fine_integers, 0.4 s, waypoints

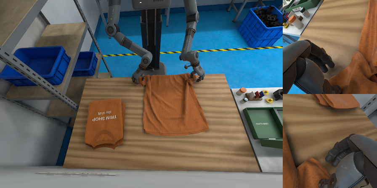R 500 -120 25, -4 6 -100, 49 -87 -7, 38, tips 17 19 123, 26 74 125, 6 74 125, -15 75 121. L 497 357 24, -4 -7 -100, -58 -81 8, 38, tips 17 -19 124, 26 -74 125, 6 -74 124, -15 -74 121. Base. Camera 1143 -27 957, -48 -7 -87, -1 100 -8
50021,-11998,2454,-29749,-7826,321,3843,1725,1913,12347,2600,7410,12477,560,7401,12452,-1507,7471,12083,49702,35707,2448,29195,-9365,-222,3832,1669,-1913,12358,2599,-7396,12478,560,-7393,12422,-1503,-7430,12094,0,0,0

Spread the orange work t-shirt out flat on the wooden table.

49997,-11923,1563,-29744,-7838,314,3784,1752,1923,12342,2610,7356,12465,560,7380,12446,-1515,7456,12083,49750,35607,1555,29106,-9440,-265,3827,1676,-1939,12431,2608,-7342,12466,560,-7385,12426,-1519,-7500,12094,-24,0,-2
